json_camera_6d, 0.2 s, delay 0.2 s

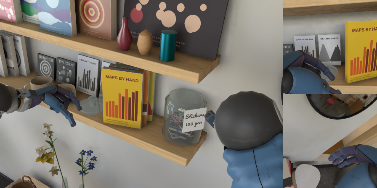R 228 211 521, -4 88 47, 97 -7 22, 116, tips 15 -27 139, 23 111 142, 6 111 142, -11 111 137. L -207 63 894, 70 59 41, -15 68 -72, 31, tips 15 -7 144, 15 -71 142, 7 -35 79, -9 -32 69. Camera 551, 4 -88 -47
{"right": {"position": [0.228, 0.211, 0.521], "rotation": [-0.224, -0.466, 0.856, 0.974, -0.073, 0.215], "gripper": 0.116, "thumb": [0.015, -0.027, 0.139], "index": [0.023, 0.111, 0.142], "middle": [0.006, 0.111, 0.142], "ring": [-0.011, 0.111, 0.137]}, "left": {"position": [-0.207, 0.063, 0.894], "rotation": [0.700, -0.441, -0.561, -0.149, 0.678, -0.720], "gripper": 0.031, "thumb": [0.015, -0.007, 0.144], "index": [0.015, -0.071, 0.142], "middle": [0.007, -0.035, 0.079], "ring": [-0.009, -0.032, 0.069]}}

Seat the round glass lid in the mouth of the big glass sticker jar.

{"right": {"position": [0.230, 0.212, 0.523], "rotation": [-0.224, -0.465, 0.857, 0.974, -0.071, 0.216], "gripper": 0.116, "thumb": [0.015, -0.027, 0.139], "index": [0.023, 0.111, 0.142], "middle": [0.006, 0.111, 0.142], "ring": [-0.011, 0.111, 0.137]}, "left": {"position": [-0.224, 0.049, 0.919], "rotation": [0.618, -0.654, -0.437, 0.129, 0.633, -0.764], "gripper": 0.029, "thumb": [0.014, -0.009, 0.144], "index": [0.015, -0.074, 0.142], "middle": [0.007, -0.034, 0.080], "ring": [-0.009, -0.032, 0.071]}}
